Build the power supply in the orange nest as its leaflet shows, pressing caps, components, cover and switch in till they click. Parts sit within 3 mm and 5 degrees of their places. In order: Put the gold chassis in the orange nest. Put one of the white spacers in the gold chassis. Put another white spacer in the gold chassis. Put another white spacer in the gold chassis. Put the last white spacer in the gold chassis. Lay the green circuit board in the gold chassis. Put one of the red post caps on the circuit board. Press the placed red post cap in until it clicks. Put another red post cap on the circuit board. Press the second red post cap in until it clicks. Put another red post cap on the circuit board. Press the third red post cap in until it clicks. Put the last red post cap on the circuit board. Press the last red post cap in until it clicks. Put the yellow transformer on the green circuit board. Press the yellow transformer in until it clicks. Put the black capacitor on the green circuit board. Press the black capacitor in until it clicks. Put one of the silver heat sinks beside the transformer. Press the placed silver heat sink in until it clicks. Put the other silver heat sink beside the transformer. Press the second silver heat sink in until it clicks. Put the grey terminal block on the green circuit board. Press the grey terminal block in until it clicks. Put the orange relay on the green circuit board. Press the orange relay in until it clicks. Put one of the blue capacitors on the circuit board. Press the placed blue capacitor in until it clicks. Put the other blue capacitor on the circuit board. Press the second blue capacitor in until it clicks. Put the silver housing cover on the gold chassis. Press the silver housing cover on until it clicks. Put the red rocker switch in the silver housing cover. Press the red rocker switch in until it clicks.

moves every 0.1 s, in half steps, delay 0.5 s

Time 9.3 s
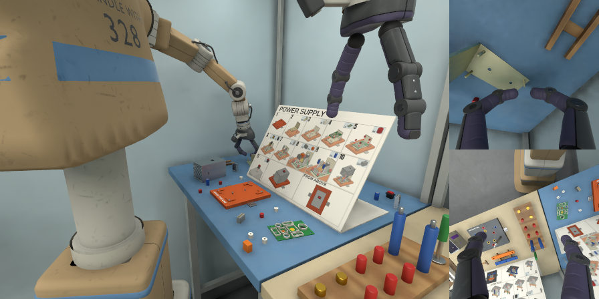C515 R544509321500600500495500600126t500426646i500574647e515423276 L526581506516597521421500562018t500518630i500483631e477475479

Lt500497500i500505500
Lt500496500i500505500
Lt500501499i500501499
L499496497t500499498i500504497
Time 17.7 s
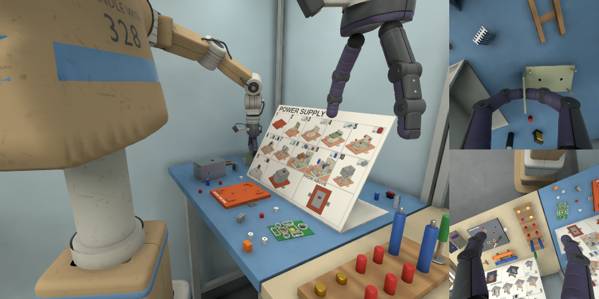C515 R544509321500600500495500600126t500426646i500574647e515423276 L530576492500600500489500599000t500508629i500494630e488472473

L493470495500494500500
L488460488500486500500
L472446473500464500500
L460436455500442500500
L461436438500428500500
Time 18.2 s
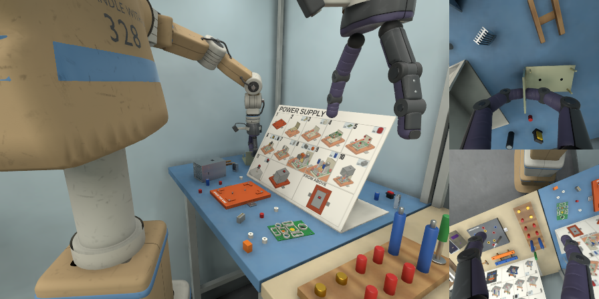C515 R544509321500600500495500600126t500426646i500574647e515423276 L530574492500600500489500599000t500508629i500494631e488471474

L468442426499422502500
L480450418499420502500
L490458416499422502500
L497466419499432502500
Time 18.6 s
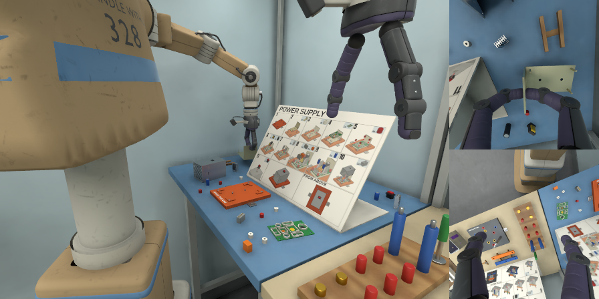C515 R544509321500600500495500600126t500426646i500574647e515423276 L525565488501600500466500594000t500508629i500494631e479465480

L502472427497446501500
L502480449497466501500
L501486466499480502500
L499492482
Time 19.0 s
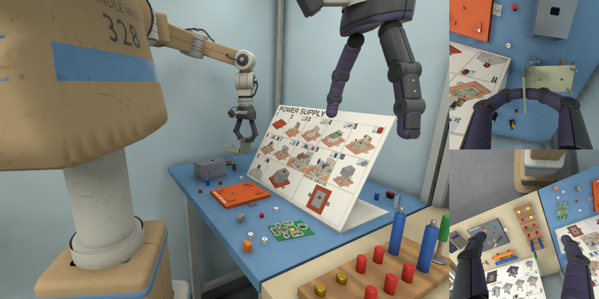C515 R544509321500600500495500600126t500426646i500574647e515423276 L521555474501600501425500566000t500508629i500494631e473463482

hold
L497496497498500499500
hold
hold
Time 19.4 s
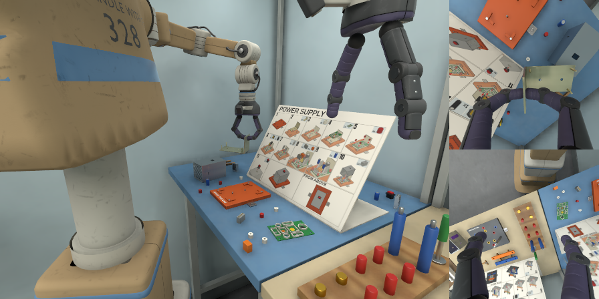C515 R544509321500600500495500600126t500426646i500574647e515423276 L521550461499600500407499536000t500508629i500494631e477462481

hold
hold
hold
hold
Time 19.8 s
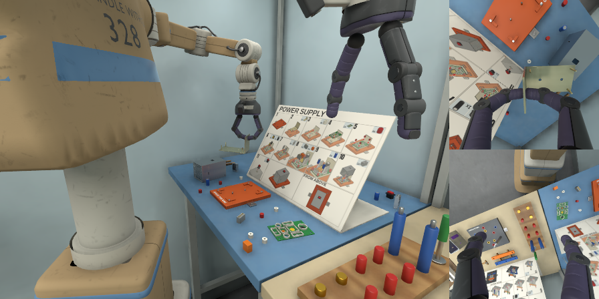C515 R544509321500600500495500600126t500426646i500574647e515423276 L521550460500600500406500535000t500508629i500494631e477462481

L497498497
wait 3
B498496500
B493487501
B486475503
B483469504
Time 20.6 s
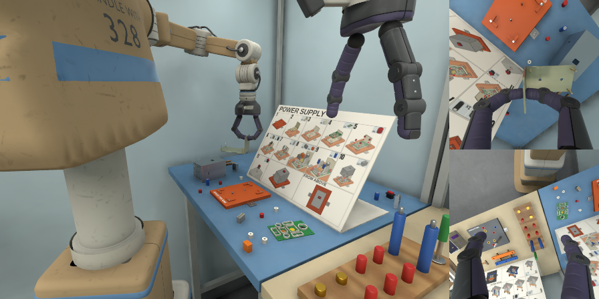C515 R544509321500600500495500600126t500426646i500574647e515423276 L521550460500600500406500535000t500508629i500494631e477462481

B484472503
L498496499 B490483501
hold
hold
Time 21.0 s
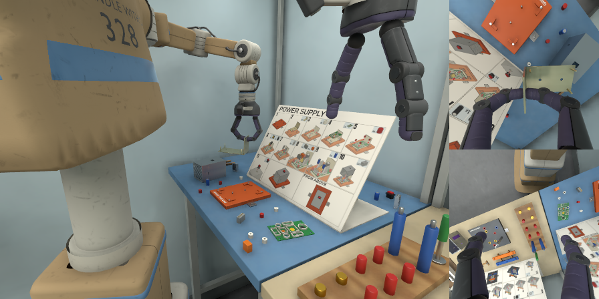C515 R542509317500600499495501600126t500426646i500574647e513423270 L519551456499600499406500535000t500508629i500494631e474462476

hold
hold
hold
hold
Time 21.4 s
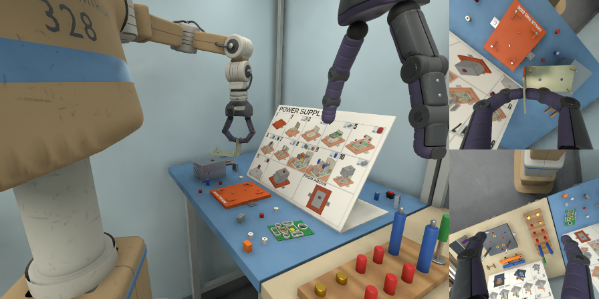C515 R537509307500600500494500600126t500426646i500574647e509423263 L513549446500600500406500534000t500508629i500494631e469462467

hold
hold
hold
hold
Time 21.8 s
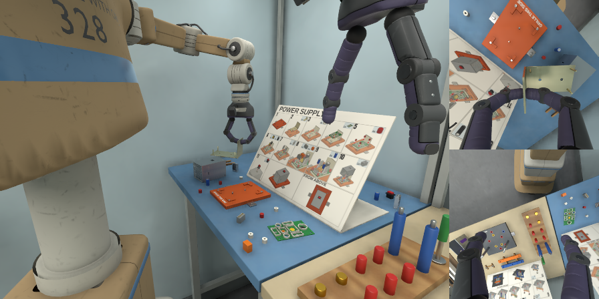C515 R537509309500600500494500600126t500426646i500574647e509423263 L514551448499600499406500534000t500508629i500494631e469462468

L503498482500490500500
L509504467501478498500e524496489
L519516449502456496500e541500480
L526528437500436496500
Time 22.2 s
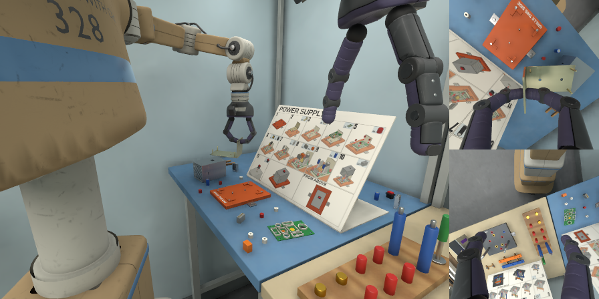C515 R537509308500600500494500600126t500426646i500574647e509423263 L514550447500600499406500534000t500508629i500494631e469462468

L529538432500424496500
L526544437502424496500
L521548450502434496500
L513552469502450496500
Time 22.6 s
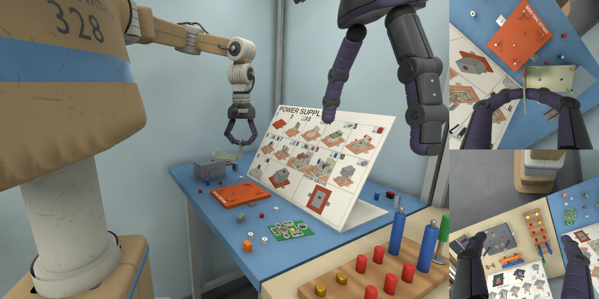C515 R537509308500600500494500600126t500426646i500574647e509423263 L516552442501600500402501518000t500508629i500494631e473462466

L506540485500474496500
L500526494
L498510499
L496500498500500500500
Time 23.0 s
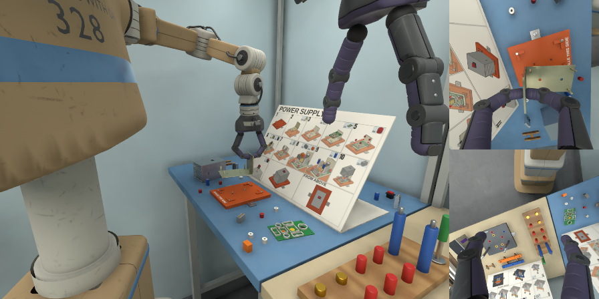C515 R537509308500600500494500600126t500426646i500574647e509423263 L521561430502600501404503471000t500508629i500494631e482466460

hold
hold
L499496497
Lt500481486i500530472
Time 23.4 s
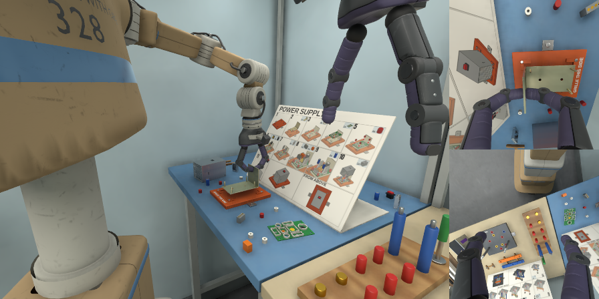C515 R537509308500600500494500600126t500426646i500574647e509423263 L523569428504600502410504456000t500508629i500494631e485472456

hold
hold
hold
hold
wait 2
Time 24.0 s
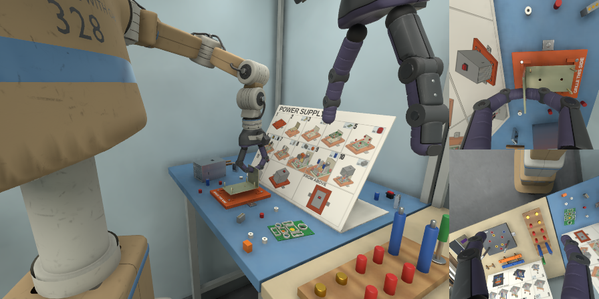C515 R537509308500600500494500600126t500426646i500574647e509423263 L523569428504600502410504456000t500508630i500494631e485472456

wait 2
L498498499
L498502499
L498502499
L498502499
L496502498
L496504498
L499504497
L499504497i500530470
L497504497
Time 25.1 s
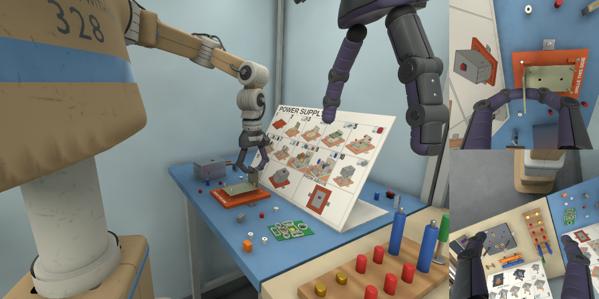C515 R537509308500600500494500600126t500426646i500574647e509423263 L523570428504600502410504456000t500508630i500494631e485473456

L497504497
hold
L498498499
hold
